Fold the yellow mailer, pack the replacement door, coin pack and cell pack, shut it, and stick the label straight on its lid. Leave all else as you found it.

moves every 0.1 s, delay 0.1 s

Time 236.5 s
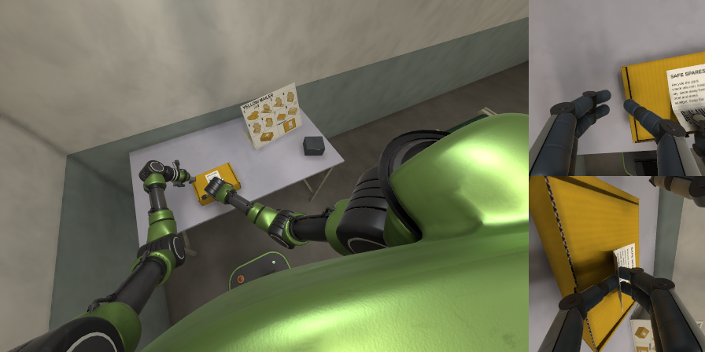C560 R434717362462562569471421554000t500495644i512508646m488508646e520651286 L397708359485596523597509524018t500518645i512483646m488483647e426643264

hold
L511503510498495498500
L521507521496490497500
L530510530495486496500
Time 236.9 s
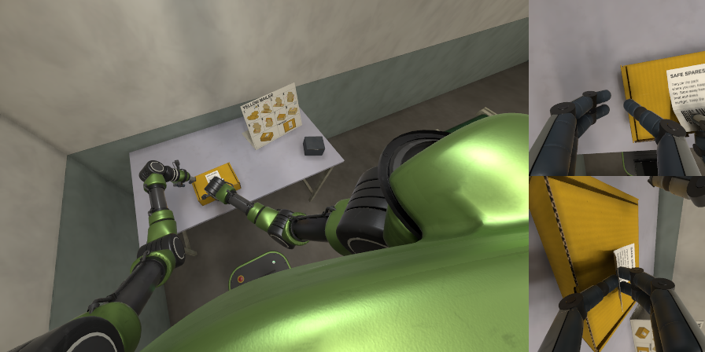C560 R434717362462562569471421554000t500495644i512508646m488508646e520651286 L398708359485596523597509524018t500518645i512483646m488483647e426643264

L533511532494485496500
L535511532495485496500
L535511531495486496500
L536513528497489497500
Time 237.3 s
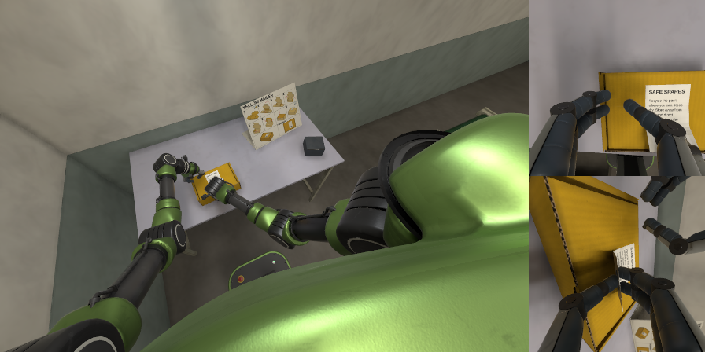C560 R434717362462562569471421554000t500495644i512508646m488508646e520651285 L409712370487598513591506541018t500518645i512483646m488483647e428635277

L535515523
L527515514500497499500
L516513507
L506511501
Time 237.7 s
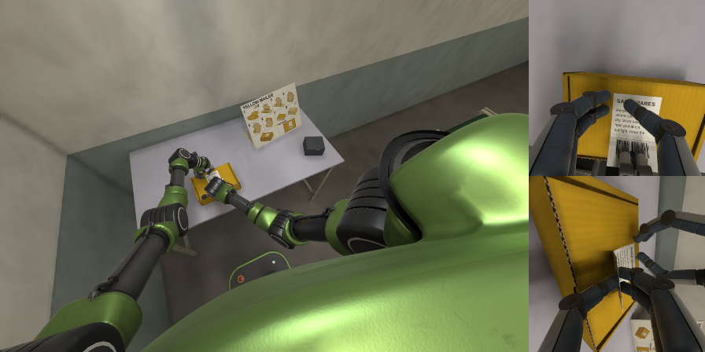C560 R434717362462562569471421554000t500495644i512508646m488508646e520651285 L419717378489599510588505548018t500518645i512483646m488483647e430628286

Rt500504499i500493497m500494498 L502509499
R500499500t500501499i500497499m500498499 L500508498
R499498501t500499500i500501500m500501500 Lt500502501
R499498502t500498500i500502500m500502500
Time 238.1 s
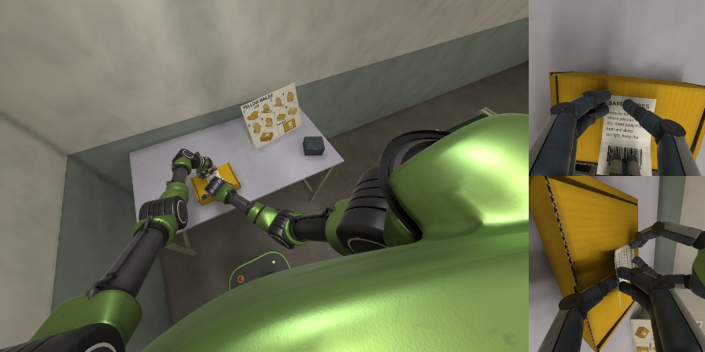C560 R434717363462561569471421554000t500494644i512508646m488508646e520650287 L419719380489599510588505548017t500516644i512483646m488482646e429624291

R499497503t500501500i500501500m500501500 Lt500503502
R499497503t500499500i500501500m500502500 Lm500502500
R499496503t500496500i500504500m500504500 Lt500504502
R499496502t500486500i500509500m500508500
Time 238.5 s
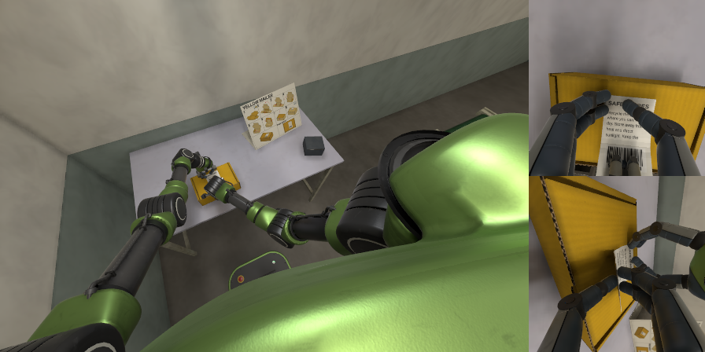C560 R433716363462562569471421554000t500494644i512509646m488510646e519650287 L419719380489599510588505548016t500516644i512483646m488482646e429624291

R499496501t500490501i500504501m500503501 Lt500505502m500502500
R503497494t500484501i500508501m500508501 Lt500505503m500502501
R507498486t500488501 Lt500506503m500503501
R512499480t500487500i500507500m500507500
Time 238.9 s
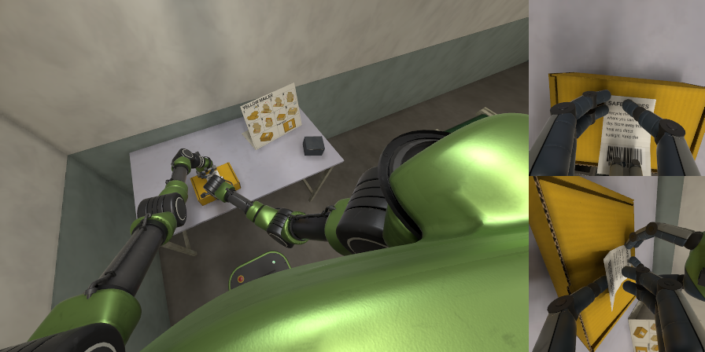C560 R433715363462561569471421554017t500481645i512516647m488515646e519650287 L419719380489599510588505548016t500516645i512483646m488482646e429624291

R517500475t500491499i500505500m500505500 Lt500507503
R521498475 Lt500507503
R524497476t500498500 Lm500498501
R523494483t500504500 Lm500497501
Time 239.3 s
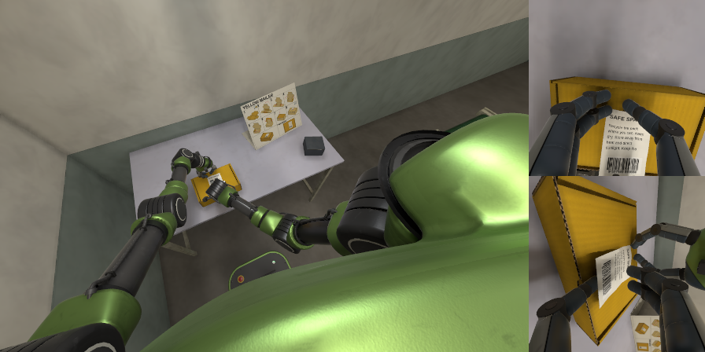C560 R438714356462561569471421554037t500468645i512522647m488523647e527653281 L419719380490599511588504548015t500517645i512483646m488486646e429624291

R521495487t500507501 Lt500507502
R516496492t500506500 Lm500496501
hold
Rt500502500 Lt500508502m500495501
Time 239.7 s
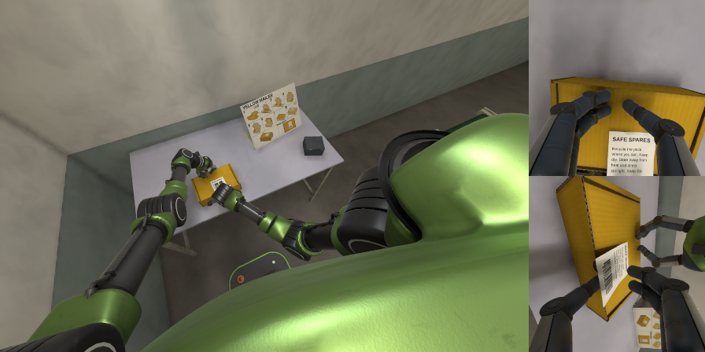C560 R444713352462562569471421554032t500474646i512523647m488523647e532655278 L419719380489599511588504548015t500517645i512483646m488486646e428624291

Lt500508503
Lm500494501
hold
Lt500508503m500495501
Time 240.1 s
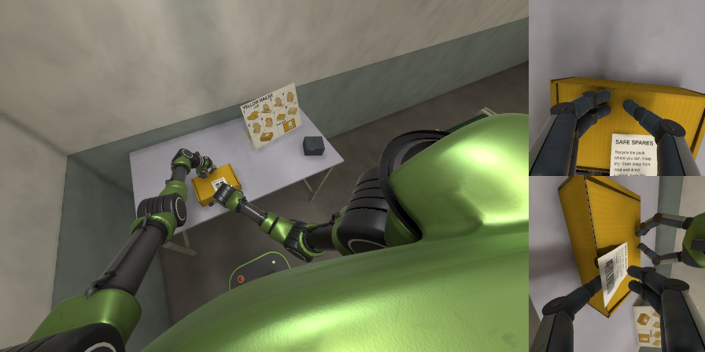C560 R445713352462562569471421554030t500476645i512523647m488523647e533655277 L419719380489599511588504548016t500517645i512483646m488484646e428624291

hold
R499501500 Lt500509503
hold
hold
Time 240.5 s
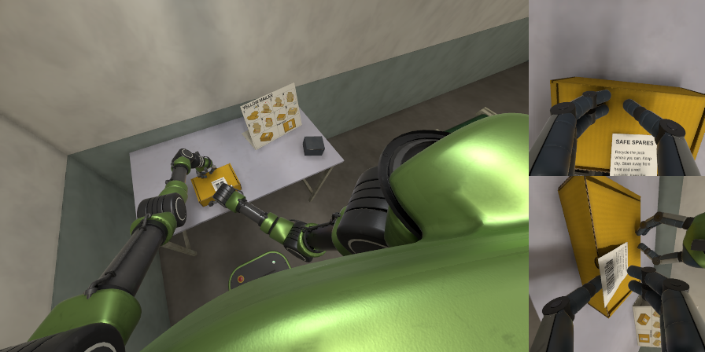C560 R445713352462562569471421554030t500476646i512523647m488523647e533655277 L419719380489599511588504548018t500517645i512483646m488482647e428624291

Lm500498501
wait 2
R501506500t500501500m500499500 Lt500510503
R501511499i500499500 Lm500499501
R502515498t500504499i500496499m500497499
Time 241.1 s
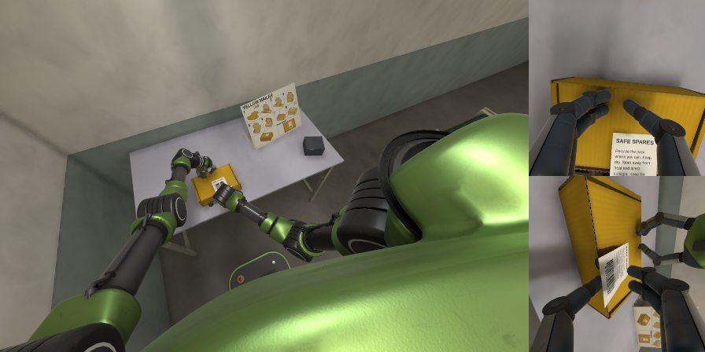C560 R445714352462562569471421554029t500477645i512523647m488523647e533655277 L419719380489599511588504548018t500518645i512483646m488482647e428624291

R501516498t500501500i500499500m500499500
R501517498t500503499i500497499m500497499
R501516500t500506498i500495499m500495499 Lm500499501
R499513503t500510497i500492498m500492498
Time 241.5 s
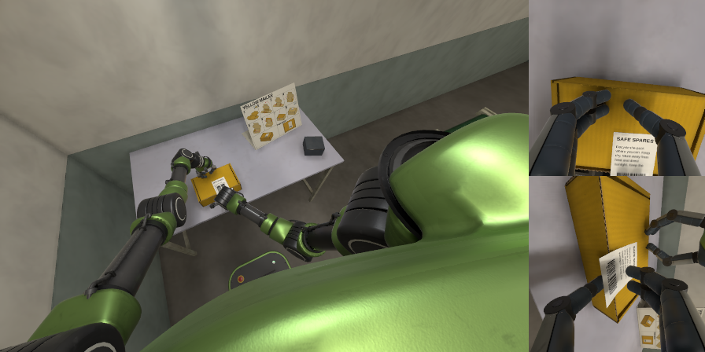C560 R445719352462561569471421554024t500479645i512520646m488521646e533655278 L419719380489599511588504548018t500518645i512483646m488483647e428624291

R498508505i500494498
Rt500508498i500493498m500493498
R499500502t500497503i500501502m500501502
R500499500499500500500t500498503i500500502m500500502
